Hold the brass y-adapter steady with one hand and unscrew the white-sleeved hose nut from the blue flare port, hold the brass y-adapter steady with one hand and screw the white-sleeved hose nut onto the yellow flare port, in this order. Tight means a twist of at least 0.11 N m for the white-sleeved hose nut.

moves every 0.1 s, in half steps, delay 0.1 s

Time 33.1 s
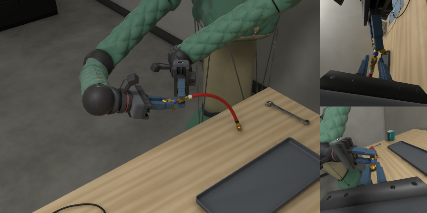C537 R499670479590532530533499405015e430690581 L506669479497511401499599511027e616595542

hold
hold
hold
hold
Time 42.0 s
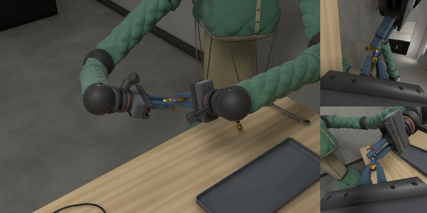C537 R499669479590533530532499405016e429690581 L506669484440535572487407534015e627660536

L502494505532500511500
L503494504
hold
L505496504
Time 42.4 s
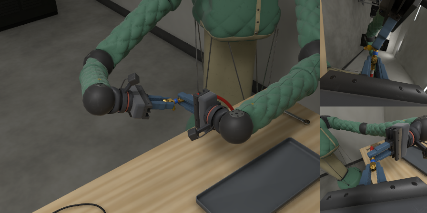C537 R499670479590532530532499405015e429691582 L506669484437510577495401509015e623668539

hold
hold
hold
L503496504498500499512
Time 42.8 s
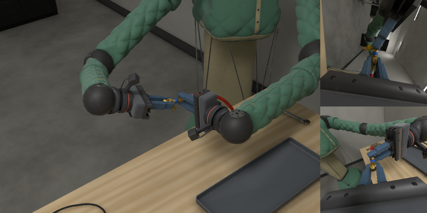C537 R499670479590532530532499405015e429691581 L506668484437510577495400509015e624668539

hold
hold
hold
hold
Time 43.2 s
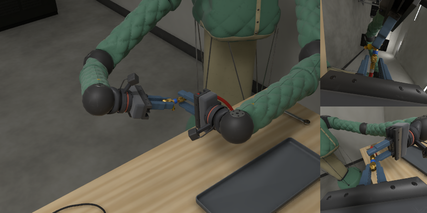C537 R499670479590532530532499405015e429691581 L506668484437510577495401509027e624668539

hold
L500498504490502497500
L500500504475502492500
L501500503452500484500
L502502501432500476500
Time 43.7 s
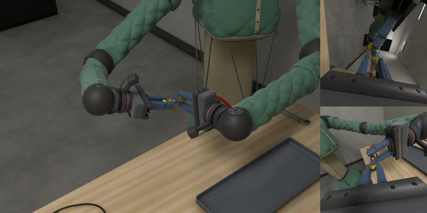C537 R499670479590532530532499405015e429690581 L505669484438518577493402517027e624666538

L505500498419502470500
L504502497416502468500
L503502495411502468500
L503502495413502469500
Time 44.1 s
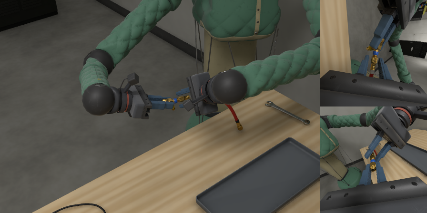C537 R499669479590532530532499405015e429690582 L505670484447564555477427564027e633648534

L505498494415502470500
L505498494415500470500
L504496495413500469500
L504496495414502467500
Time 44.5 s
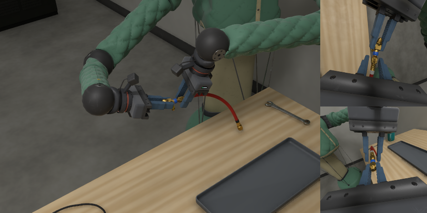C537 R499670479590532530532499405015e429691581 L506671482464593505469483593027e641627533

L505492494416502468500
L504492495413502469500
L504492495413502469500
L504492497415502470500
